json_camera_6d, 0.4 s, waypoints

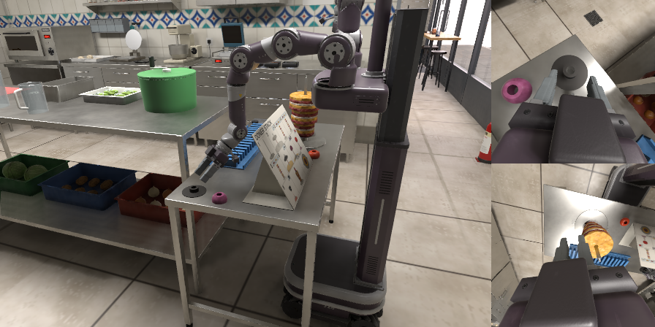R 460 -574 1634, 3 87 49, 4 48 -87, 21. L -173 46 1280, -63 77 2, -43 -37 83, 60. Base. Camera 1328, -3 -91 -41
{"right": {"position": [0.460, -0.574, 1.634], "rotation": [0.998, -0.051, 0.022, 0.044, 0.484, -0.874], "gripper": 0.021}, "left": {"position": [-0.173, 0.046, 1.280], "rotation": [-0.646, -0.513, -0.565, -0.427, -0.370, 0.825], "gripper": 0.060}, "base": [0.000, 0.000, 0.000]}

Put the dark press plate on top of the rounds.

{"right": {"position": [0.460, -0.574, 1.634], "rotation": [0.998, -0.051, 0.022, 0.044, 0.485, -0.874], "gripper": 0.021}, "left": {"position": [-0.177, 0.055, 1.280], "rotation": [-0.646, -0.512, -0.566, -0.428, -0.370, 0.824], "gripper": 0.056}, "base": [0.000, 0.000, 0.000]}
